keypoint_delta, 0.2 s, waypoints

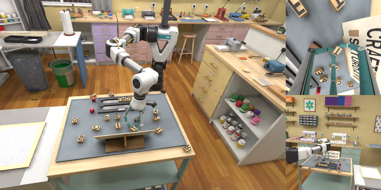R -3 696 568, -8 99 -11, -57 -14 -81, 25, tips 0 -3 199, 24 14 199, -22 13 199. Base. Camera 721, 4 63 78, 100 -6 0

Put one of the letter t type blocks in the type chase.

R500500500491498487509502513t500503498i492496498m509495498
